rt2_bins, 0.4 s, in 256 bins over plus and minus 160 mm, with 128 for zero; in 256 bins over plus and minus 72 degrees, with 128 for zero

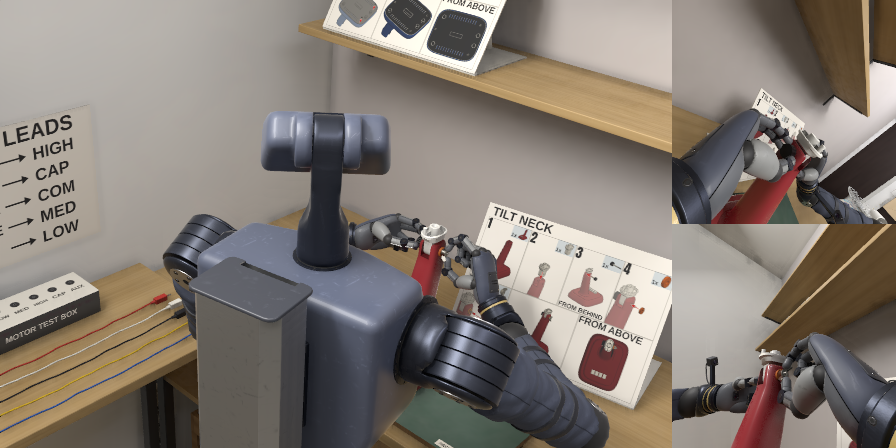R 585 52 246, 20 98 0, 32 -7 94, 3, tips 12 34 106, 18 60 108, 6 44 67, -10 41 59, -21 40 54. L 594 114 246, -19 -98 1, -97 19 -16, 17, tips 15 -31 124, 24 -63 125, 6 -63 125, -10 -43 56, -22 -42 51. Base. Camera -828 -550 1110, 75 46 -47, 54 -84 5

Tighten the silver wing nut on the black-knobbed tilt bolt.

0 128 127 128 126 117 129 188 127 116 130 126 143 129 128 128 133 128 126 132 128 127 132 128 128 128 128 128 128 250 128 132 130 129 126 129 128 126 129 128 128 128 128 128 128 128 128 128
